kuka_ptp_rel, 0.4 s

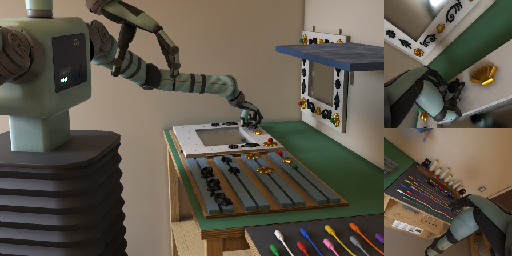R joints 30 122 -16 117 124 -64 46, 398 -394 394, 0 0 -100, 100 0 0, 81, tips 13 -10 103, 18 89 104, 3 90 105. L joints 20 57 -6 55 54 -53 39, 475 668 35, 3 5 -100, -79 -62 -6, 17, tips 14 -19 91, 15 -58 92, 5 -38 53. Torso joints 342. Base. Camera 638 -1148 495, -21 95 -24, 98 21 -3

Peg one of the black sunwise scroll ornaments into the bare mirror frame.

L: PTP_REL {A1 0.11, A2 -0.14, A3 -0.08, A4 -0.52, A5 -0.01, A6 0.44, A7 -0.43}
L: GRIP(1.8)
